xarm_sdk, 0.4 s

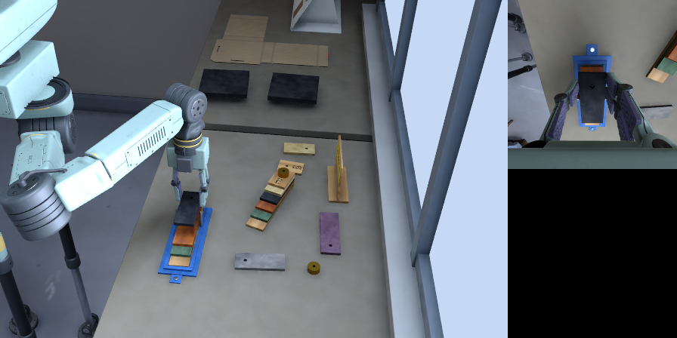R 558 -10 80, 0 0 -100, 100 8 0, 45. Base. Camera 885 -1007 971, -14 77 -62, 98 19 2
arm.set_servo_cartesian([558.4, -10.4, 80.2, 179.9, 0.0, 94.7])
arm.set_gripper_position(315)
base.move(0.0, 0.0, 0.0)

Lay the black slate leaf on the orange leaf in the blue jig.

arm.set_servo_cartesian([558.2, -10.2, 69.4, 179.9, 0.1, 94.7])
arm.set_gripper_position(247)
